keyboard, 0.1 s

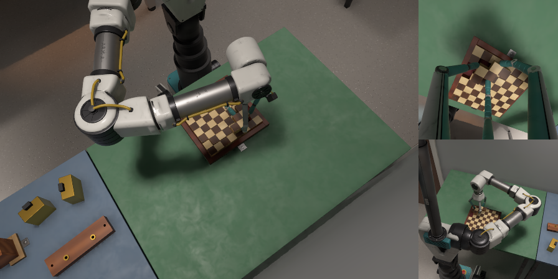R 46 899 455, 0 100 -2, -83 -1 -56, 53, tips 0 -31 200, 33 19 200, -25 14 200. Base. Camera 961, -6 92 39, 100 7 0

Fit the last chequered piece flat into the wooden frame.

> d3 f2 w5 x14
